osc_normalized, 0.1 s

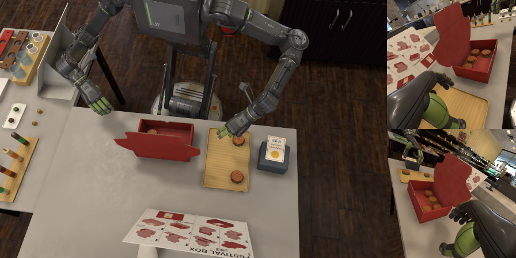R 428 -182 956, -3 32 -95, 63 74 23, 57, tips 15 11 124, 21 83 125, 4 83 125, -12 83 121, -27 85 109. L 384 348 925, -11 -27 -96, -84 53 -6, 76, tips 15 -1 124, 24 -92 126, 6 -92 126, -10 -40 66, -22 -39 59. Base. Camera 917 401 2011, -41 -16 -90, -29 96 -4

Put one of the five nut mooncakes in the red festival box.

[0.000, 0.000, 0.000, 0.000, 0.000, 0.000, -0.19, 0.000, 0.000, 0.000, 0.000, 0.000, 0.000, 0.000, 0.000, 0.000, 0.000, 0.000, 0.000, 0.000, 0.000, 0.000, -0.026, 0.098, -0.089, 0.111, -0.021, -0.034, -0.58, 0.000, 0.000, 0.000, 0.000, 0.000, 0.000, 0.000, 0.000, 0.000, 0.000, 0.000, 0.000, 0.000, 0.000, 0.000, 0.000, 0.000, 0.000]
